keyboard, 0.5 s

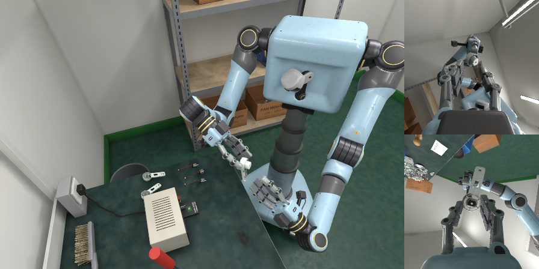R 81 593 471, 65 53 -55, 52 22 83, 38. L 129 637 421, -63 -50 59, 46 -85 -24, 36. Camera 942, -5 70 71, 100 8 0

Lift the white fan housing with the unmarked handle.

R> d4 f2 s4 x9 L> a3 r4 w2
